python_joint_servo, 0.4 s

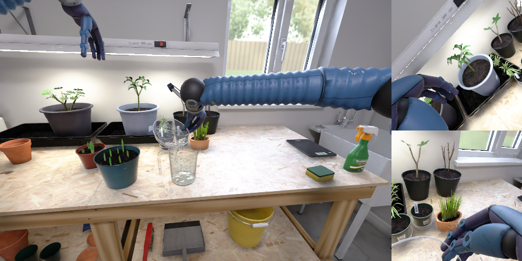R joints 128 32 -107 103 -112 76 -46, 840 -57 199, 38 39 -84, 67 -74 -5, 0, tips 14 38 143, 24 48 144, 6 48 144, -11 46 139. L joints 125 35 -73 71 78 -97 34, 849 268 478, 0 0 -100, -100 0 0, 116, tips 15 27 139, 23 -111 142, 6 -111 142, -10 -112 137. Torso joints 226. Camera 164 -11 444, 93 -13 -35, -13 -99 2
right.servo_j([2.238, 0.566, -1.868, 1.794, -1.963, 1.329, -0.804])
right.gripper.move(0.000)
right.move_thumb(0.014, 0.038, 0.143)
right.move_index(0.024, 0.048, 0.144)
right.move_middle(0.006, 0.048, 0.144)
right.move_ring(-0.011, 0.046, 0.139)
left.servo_j([2.183, 0.607, -1.266, 1.232, 1.353, -1.696, 0.586])
left.gripper.move(0.116)
left.move_thumb(0.015, 0.027, 0.139)
left.move_index(0.023, -0.111, 0.142)
left.move_middle(0.006, -0.111, 0.142)
left.move_ring(-0.010, -0.112, 0.137)
torso.move(0.226)

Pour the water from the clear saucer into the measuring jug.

right.servo_j([2.224, 0.608, -1.856, 1.856, -2.047, 1.313, -0.644])
right.move_thumb(0.018, 0.075, 0.134)
right.move_index(0.018, 0.025, 0.131)
right.move_middle(0.005, 0.035, 0.136)
right.move_ring(-0.010, 0.039, 0.135)
